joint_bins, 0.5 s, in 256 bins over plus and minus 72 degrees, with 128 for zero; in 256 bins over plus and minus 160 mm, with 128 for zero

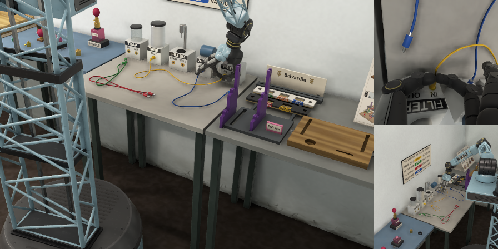R joints 83 87 48 82 -58 43 -110, 541 -506 36, 15 24 -96, -1 97 24, 0, tips 0 -12 159, 30 108 169, 0 8 161, -30 108 169. Torso joints 729. Camera -1152 -865 830, 82 25 -52, 31 -95 3

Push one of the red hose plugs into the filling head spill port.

128 128 128 128 128 128 128 25 128 122 128 128 135 123 128 136 131 128 135 123 128
